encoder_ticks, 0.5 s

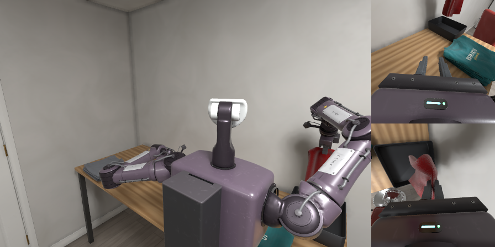R joints 138 24 -129 68 -67 28 -136, 673 -219 415, 47 0 -88, 88 0 47, 7. L joints 111 128 -108 128 -46 34 -124, 385 336 242, 61 -67 -42, -74 -67 0, 29. Torso joints 713. Base. Camera -453 -280 779, 73 64 -24, 65 -76 0
3616,2316,579,2826,1286,2367,502,7,3307,3504,823,3506,1520,2429,641,29,713,0,0,2048

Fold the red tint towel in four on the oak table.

3607,2314,578,2825,1297,2359,499,4,3307,3503,823,3505,1520,2429,641,29,713,0,0,2048
